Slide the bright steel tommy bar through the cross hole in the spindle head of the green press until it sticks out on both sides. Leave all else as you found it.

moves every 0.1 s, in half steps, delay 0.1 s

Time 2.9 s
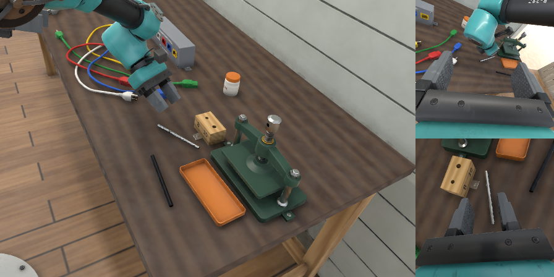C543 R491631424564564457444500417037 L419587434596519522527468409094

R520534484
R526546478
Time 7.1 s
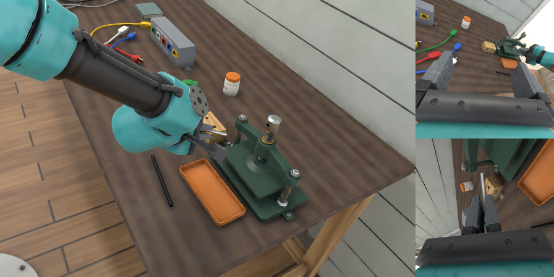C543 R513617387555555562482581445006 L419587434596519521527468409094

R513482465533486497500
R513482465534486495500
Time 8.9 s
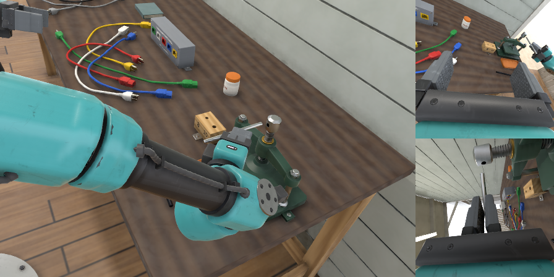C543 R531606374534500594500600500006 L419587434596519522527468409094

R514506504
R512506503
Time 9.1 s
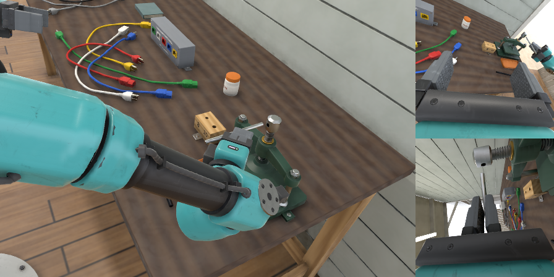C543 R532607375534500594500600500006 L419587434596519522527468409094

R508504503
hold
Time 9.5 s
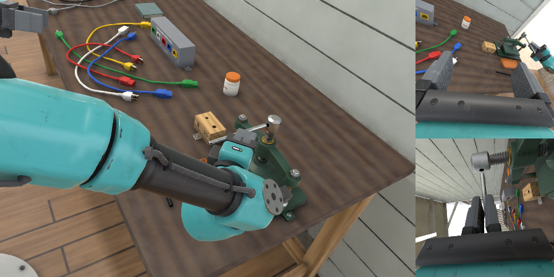C543 R533607375534500594500600500006 L419587434596519522527468409094

hold
R500500500
hold
R501500498
R502502497500502500500
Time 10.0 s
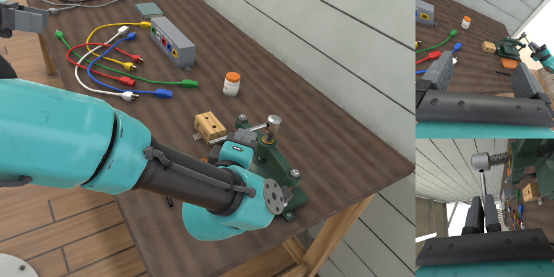C543 R534608375534500594500600500006 L419587434596519522527468409094

R505502496501502498500
R504502500
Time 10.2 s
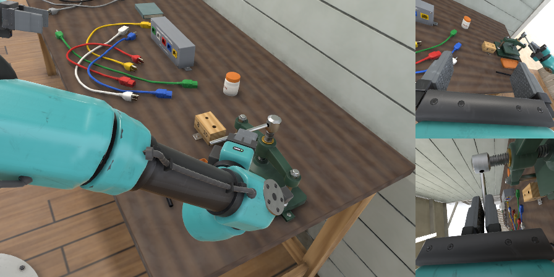C543 R534608375535500594500600500006 L419587434596519522527468409094

R504500505
R503500507
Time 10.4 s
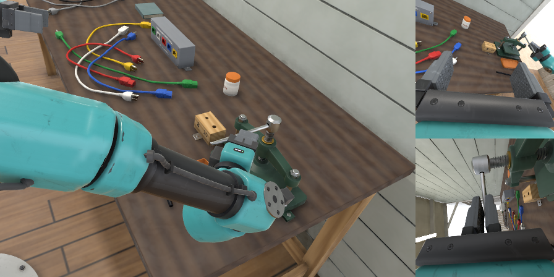C543 R535608375535499594501600500006 L419587434596519522527468409094

R501500506
R502500504
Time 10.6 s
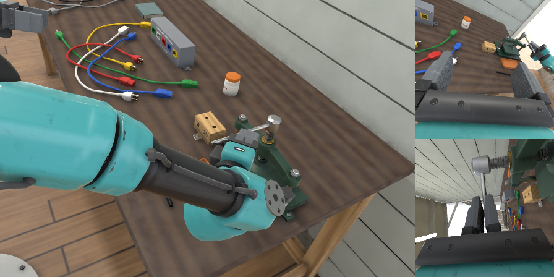C543 R535608376535499594501600500006 L419587434596519522527468409094

hold
R505500503
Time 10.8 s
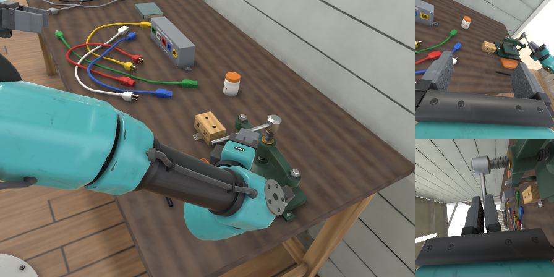C543 R535608376535499594501600500006 L419587434596519522527468409094

R506500502
hold
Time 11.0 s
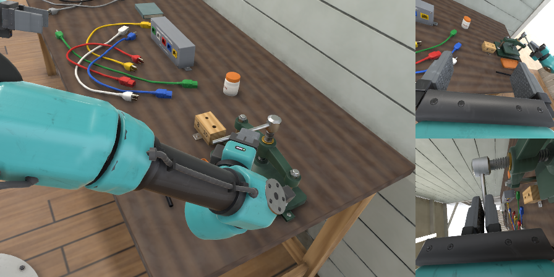C543 R535608376535499594501600500006 L419587434596519522527468409094

hold
R500500500
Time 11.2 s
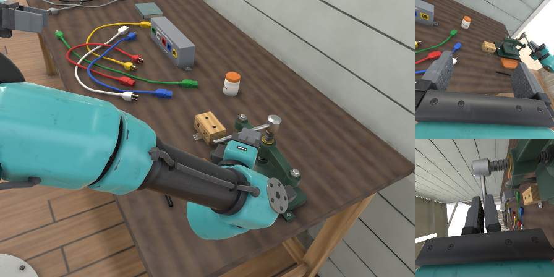C543 R536608376535499594501600500006 L419587434596519522527468409094

hold
R502500501
R508500505
R515500510
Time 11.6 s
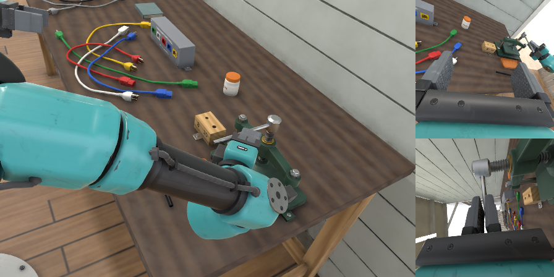C543 R536608376535499594501600500006 L419587434596519522527468409094

R520500510
R523498512
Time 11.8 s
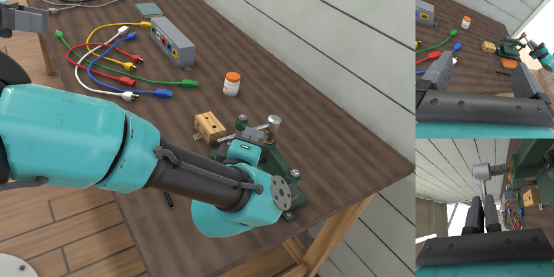C543 R538608377535499594501600501006 L419587434596519522527468409094

R525500513
R525500513
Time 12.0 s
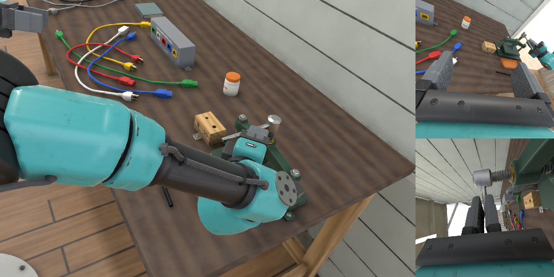C543 R540608379535499594501600500006 L419587434596519522527468409094

R525500513
R523500512
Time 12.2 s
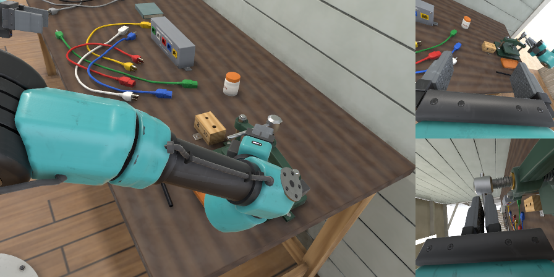C543 R543608381535499594501600500006 L419587434596519522527468409094

R518500509
R513500506
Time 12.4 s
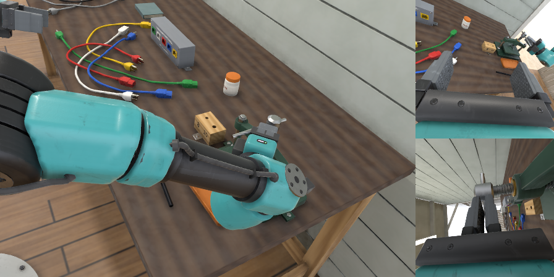C543 R546608382535499594501600501006 L419587434596519522527468409094

R508500503
hold
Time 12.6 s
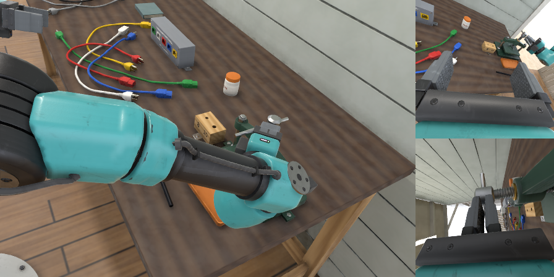C543 R547608383535499594501600500006 L419587434596519522527468409094

hold
R501500498500500500510
hold
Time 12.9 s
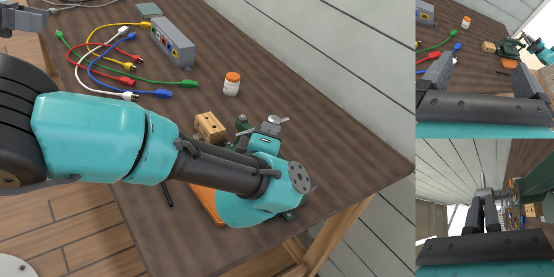C543 R547608383535499594501600501006 L419587434596519522527468409094

hold
hold
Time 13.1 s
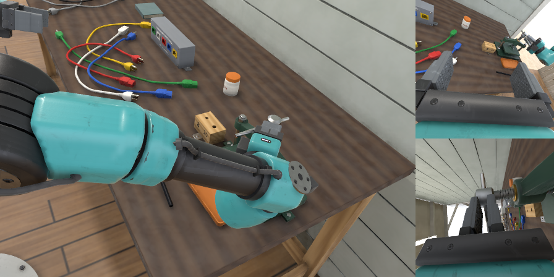C543 R547608383535499594501600501012 L419587434596519522527468409094

R497500501
R490500496
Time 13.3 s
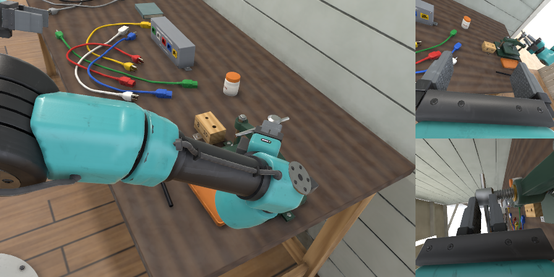C543 R547608382535499594501600501016 L419587434596519521527468409094

R483500494
R478500490
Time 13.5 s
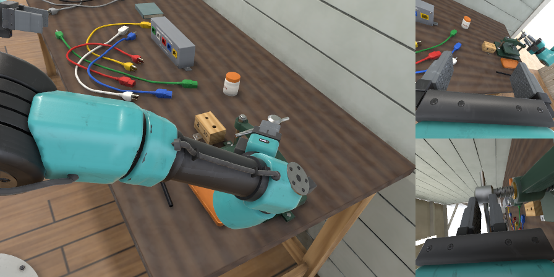C543 R546608382535499594501600500016 L419587434596519522527468409094

R476500489
R480500490
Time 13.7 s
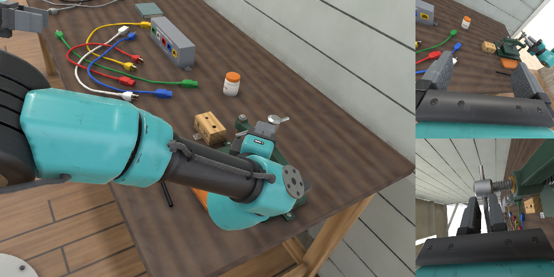C543 R543608381535499594501600501016 L419587434596519522527468409094

R485500493
hold
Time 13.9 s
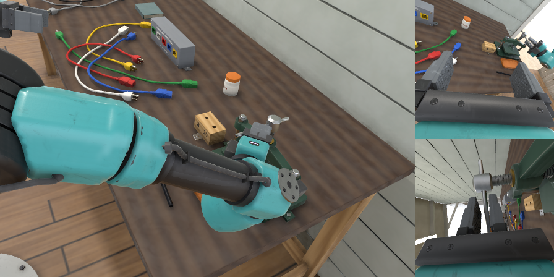C543 R541608380535499594501600500016 L419587434596519521527468409094

hold
R500500500500500500483
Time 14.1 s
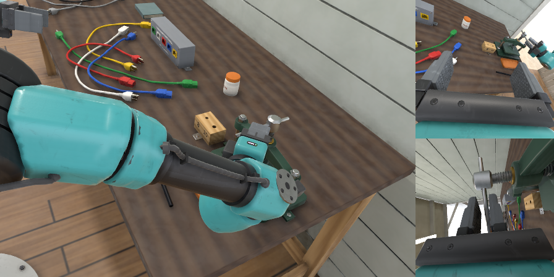C543 R541608380535499594501600500016 L419587434596519522527468409094

hold
hold
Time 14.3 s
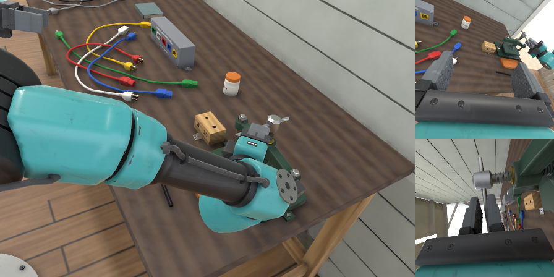C543 R541608380535499594501600500008 L419587434596519522527468409094

hold
R503500499
